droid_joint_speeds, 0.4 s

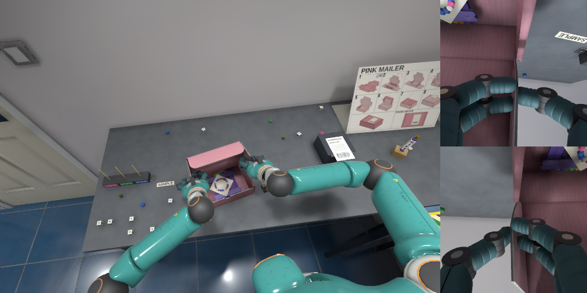R joints 62 46 -58 121 18 -88 -13, 533 -112 138, 78 1 -63, -2 100 -1, 0, tips 0 -7 145, 12 5 146, -12 9 146. L joints 57 41 -53 117 15 -86 -19, 548 108 126, 77 -2 -63, 2 100 0, 0, tips 0 9 129, 12 -5 130, -12 -6 131. Torso joints 477. Base. Camera 166 102 848, 54 -16 -83, -35 -93 -5

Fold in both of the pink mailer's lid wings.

[-0.09, -0.34, -0.25, -0.07, -0.74, -0.43, 0.52, 1.00, 0.000, 0.000, 0.000, 0.000, 0.000, 0.000, 0.000, 0.000, 0.000, -0.09, -0.29, -0.24, -0.06, -0.77, -0.34, 0.53, 1.00, 0.000, 0.000, 0.000, 0.000, 0.000, 0.000, 0.000, 0.000, 0.000, 0.000, 0.000, 0.000, 0.000]
